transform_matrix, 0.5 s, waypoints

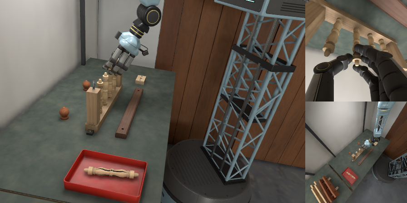R 653 -6 181, 51 2 -86, -4 100 0, 19, tips 0 -20 175, 30 3 176, 0 22 178, -30 2 176. Camera 772 954 571, -28 -83 -49, -96 25 13
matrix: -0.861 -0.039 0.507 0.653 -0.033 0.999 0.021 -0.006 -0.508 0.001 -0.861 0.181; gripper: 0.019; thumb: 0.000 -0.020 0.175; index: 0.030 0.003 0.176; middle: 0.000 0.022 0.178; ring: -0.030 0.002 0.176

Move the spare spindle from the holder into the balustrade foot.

matrix: -0.861 -0.038 0.508 0.653 -0.032 0.999 0.021 -0.009 -0.508 0.001 -0.861 0.172; gripper: 0.020; thumb: 0.000 -0.022 0.175; middle: 0.000 0.023 0.178
